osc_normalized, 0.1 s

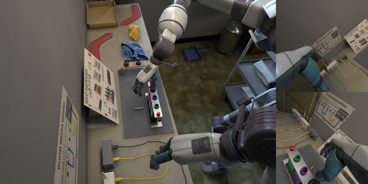R 655 -68 202, 0 0 -100, 82 57 0, 64, tips 22 16 153, 34 100 154, 9 101 155. L 567 414 513, 0 0 -100, -100 0 0, 119, tips 21 13 152, 30 -130 154, 6 -130 154. Base. Camera 686 579 1054, 1 -59 -81, -100 -2 0

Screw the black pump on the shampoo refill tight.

[-0.061, -0.059, 0.004, 0.000, -0.002, -0.008, -0.12, 0.000, 0.000, 0.000, 0.000, 0.000, 0.000, 0.000, 0.000, 0.000, 0.000, 0.000, 0.000, 0.000, 0.000, 0.000, -1.00, 0.000, 0.000, 0.000, 0.000, 0.000, 0.000, 0.000, 0.000, 0.000, 0.000, 0.000, 0.000]
